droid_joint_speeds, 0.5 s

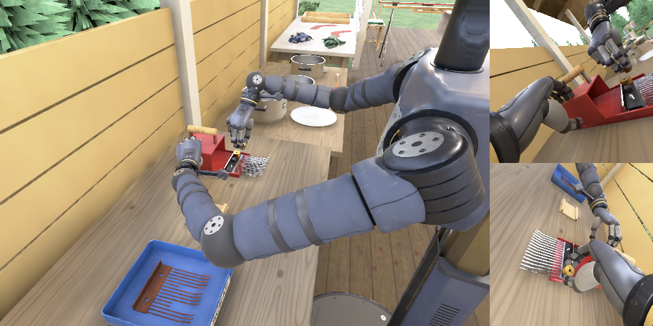R joints 45 38 -36 82 85 -82 -58, 555 -208 65, 0 3 -100, 14 99 3, 19, tips 15 28 124, 24 62 125, 7 63 125, -10 41 58, -22 41 52. L joints 57 19 -78 63 -8 19 67, 657 -69 67, 35 -63 -69, -33 61 -72, 48, tips 15 -15 124, 21 -78 125, 4 -79 125, -13 -79 122, -28 -81 110. Torso joints 736. Base. Camera 157 630 628, 35 -74 -57, -91 -42 0

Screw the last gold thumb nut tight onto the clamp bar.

[0.40, -0.52, -0.30, -0.65, 0.07, -0.53, -0.93, 0.96, 0.001, 0.006, 0.000, -0.002, -0.002, 0.000, -0.002, -0.004, -0.001, 0.002, 0.001, -0.003, -0.001, 0.002, -0.002, 0.00, 0.00, 0.00, 0.00, 0.00, 0.00, 0.00, 0.65, 0.000, 0.000, 0.000, 0.000, 0.000, 0.000, 0.000, 0.001, -0.002, 0.000, 0.000, 0.000, 0.000, 0.000, 0.000, 0.000, 0.000, 0.000, 0.000]
